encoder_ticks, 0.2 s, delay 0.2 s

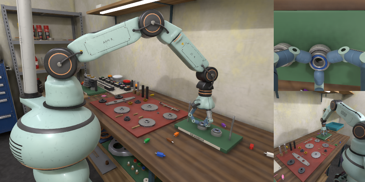R joints 43 57 73 -3 47 -87, 419 -446 841, -7 -7 -99, 70 71 -10, 29, tips 0 -23 132, 20 10 132, -20 11 132. Torso joints 305. Base. Camera -363 -630 1246, 76 58 -30, 61 -79 1
2540,2694,2876,2018,2578,1062,29,0,-23,132,20,10,132,-20,11,132,305,0,0,2048

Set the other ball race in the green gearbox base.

2530,2705,2868,1985,2578,1097,14,0,-16,128,8,5,125,-8,5,125,305,0,0,2048
